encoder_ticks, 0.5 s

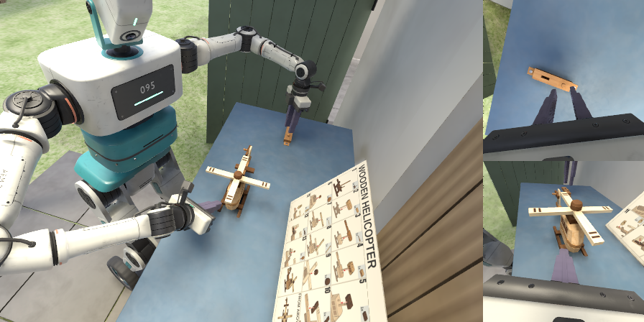R joints 76 48 -102 112 -68 26 -50, 397 6 38, 3 81 -58, 100 -3 0, 0. L joints 92 85 -94 96 90 -87 -119, 397 509 70, 0 0 -100, 76 -65 0, 34. Torso joints 337. Base. Camera 691 -408 733, -35 63 -69, 82 57 11
2909,2597,888,3321,1278,2346,1482,0,3091,3011,976,3140,3069,1055,694,34,337,0,0,2048

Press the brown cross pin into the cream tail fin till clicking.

2909,2597,888,3321,1278,2346,1482,0,3053,3005,959,3135,3060,1110,696,34,337,0,0,2048
